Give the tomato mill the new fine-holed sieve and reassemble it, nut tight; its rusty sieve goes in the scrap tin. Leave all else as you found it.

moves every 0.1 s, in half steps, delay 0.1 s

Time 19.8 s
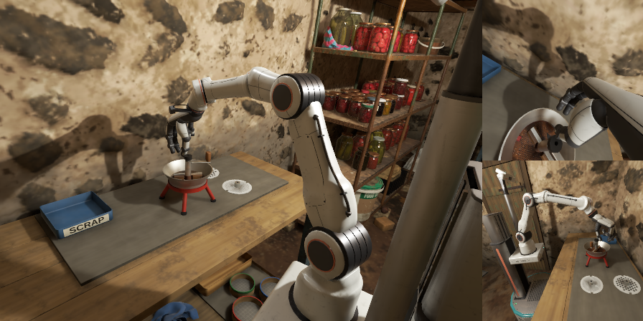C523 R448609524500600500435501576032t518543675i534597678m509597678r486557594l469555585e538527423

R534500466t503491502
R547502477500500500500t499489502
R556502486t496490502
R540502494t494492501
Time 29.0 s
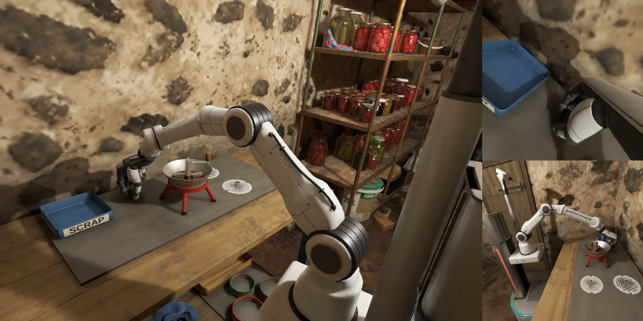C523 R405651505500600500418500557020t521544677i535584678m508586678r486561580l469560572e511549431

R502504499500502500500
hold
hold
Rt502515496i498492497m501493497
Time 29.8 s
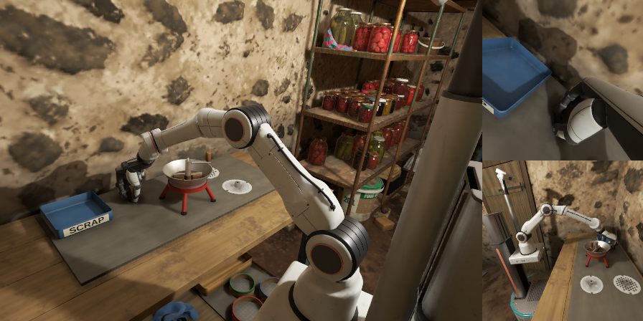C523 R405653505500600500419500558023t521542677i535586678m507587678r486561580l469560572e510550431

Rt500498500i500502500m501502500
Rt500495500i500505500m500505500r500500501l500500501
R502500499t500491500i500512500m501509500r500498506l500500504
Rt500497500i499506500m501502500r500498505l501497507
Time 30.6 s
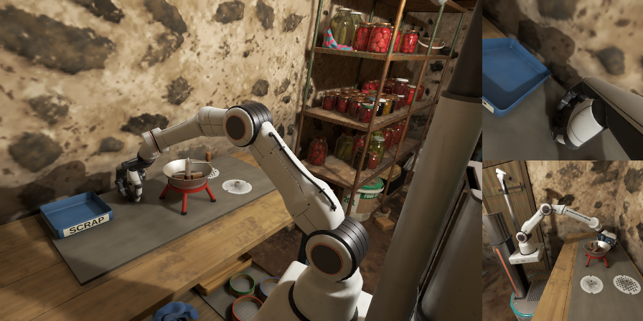C523 R406650505500600503419498559042t521534677i534599678m509595678r486557588l470556580e511548430

R531426499527508499500t500504500r500500503
R533430498527508499500r500500502l500500502
R535434502527508499500r500501502
R537434501526508498500r500501502
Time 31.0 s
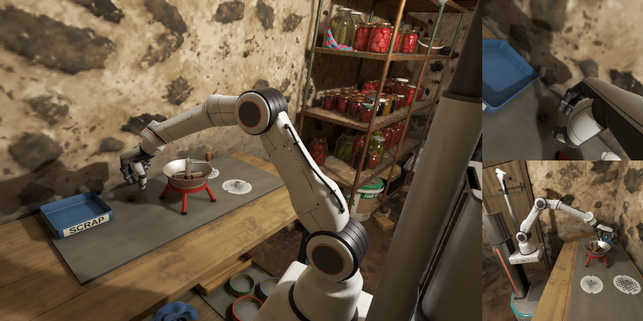C523 R412636506500598522423486562037t521537677i534596678m509595678r486556592l470555584e518537422

R538432500526510498500r500501502
R542426502527510499500
R548418506522512499500
R555416509513512500500
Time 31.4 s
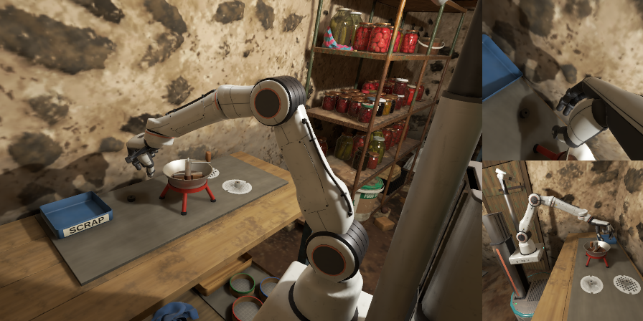C523 R421620508502592540427474563037t521537677i534595678m509595678r486557594l469555584e526529414

R562420515496512500500
R569430520480514501500
R573444522472514503500
R576458523470512503500
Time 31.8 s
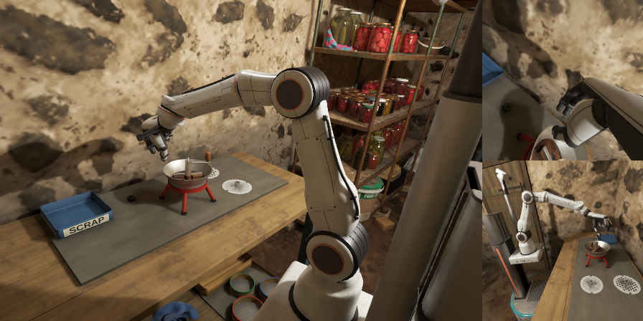C523 R434605511504594535434477571037t521537677i534595678m509595678r486557594l469555584e536523409

R586468525468512504500
R587476524467512506500
R578486519472510506500
R559492516475506504500
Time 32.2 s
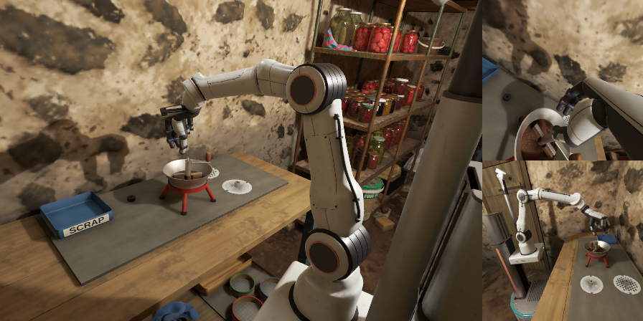C523 R453599515502599510441493581037t521537677i534595678m509595678r486557594l469555584e545520410

R538496512481504503500
R522500507488502502500
R509502500
hold
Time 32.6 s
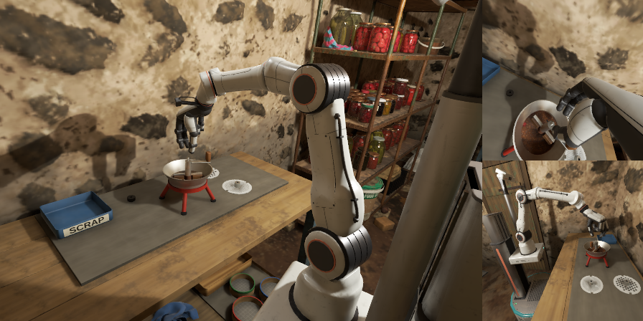C523 R459599516500600500443500582037t521537677i534595678m509595678r486557594l469555584e546520412

hold
hold
hold
hold
R502512499t500503500i500498500m500499500
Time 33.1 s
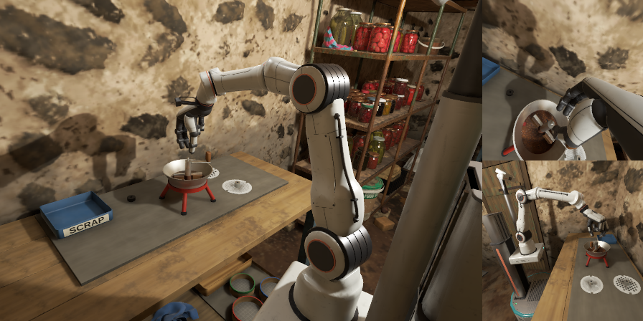C523 R459599516500600500443500582037t521537677i534595678m509595678r486557594l469555584e546520412

R502528499t501507499i500496499m500497499r500500497l501501498
R502548499t500501500i500499500m500499500r499500500l501500500
R502558499r500500501
R501558497
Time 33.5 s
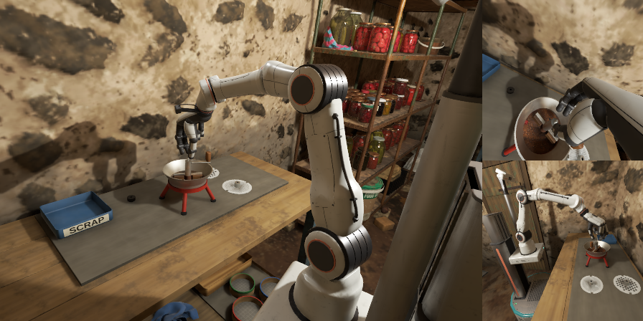C523 R459607516500600500443500582031t522541676i534593678m509593678r486557593l470555584e546521413

R501546497t500502500i500497500m500498500
R501528497t500505500i500495500m500495500
R504518498i500495500
Rt500504500i500495500m500495500
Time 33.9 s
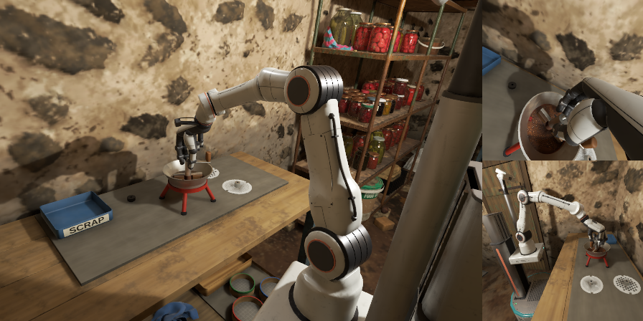C523 R458616516500600500443500582026t522543677i534590678m509590678r486557594l470555584e544522415

R502500499i500498500m500499500
Rt501510497i499495498m500495498r500500497l500501498
Rt501517495i499492497m500492497r500500496l501500496
Rt502525491i498489496m499489495r500500496l501501496
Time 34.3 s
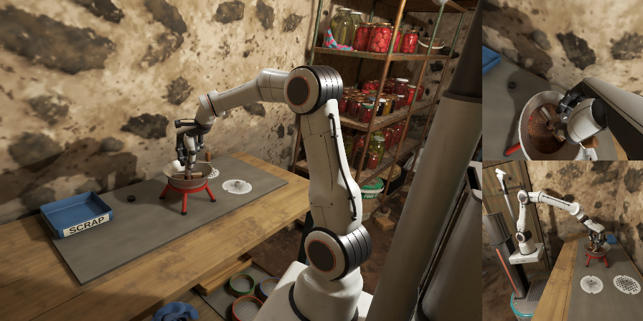C523 R459617516500600500443500582017t522547676i533585677m509586677r486557592l470556583e544522415

Rt502524492i499491497m499490496r500500496l501501496
Rr500500496l501501496
Rr500500496
Rr500501496l500501497
